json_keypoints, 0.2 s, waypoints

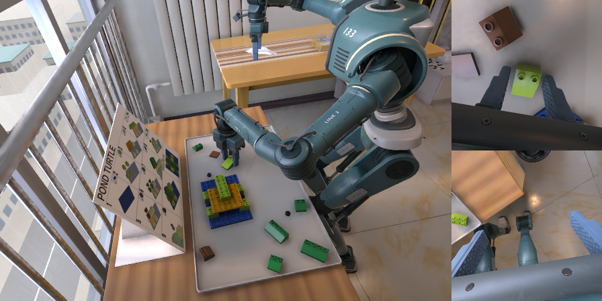R 420 -220 255, 0 0 -100, 0 -100 0, 110. L 471 211 25, 0 0 -100, -82 57 0, 44. Base. Camera 286 943 700, 20 -74 -64, -98 -19 -8
{"right": {"points": [419.8, -219.7, 374.9, 419.8, -154.7, 254.9, 419.8, -284.7, 254.9]}, "left": {"points": [471.0, 210.1, 145.1, 444.7, 228.5, 25.2, 497.1, 192.6, 25.0]}, "base": [0.0, 0.0, 0.000]}

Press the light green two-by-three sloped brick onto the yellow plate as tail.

{"right": {"points": [419.8, -219.7, 375.0, 419.9, -154.6, 255.0, 419.8, -284.6, 255.0]}, "left": {"points": [470.6, 210.4, 145.1, 461.7, 216.9, 25.0, 480.0, 204.4, 25.1]}, "base": [-0.4, 0.0, 0.000]}
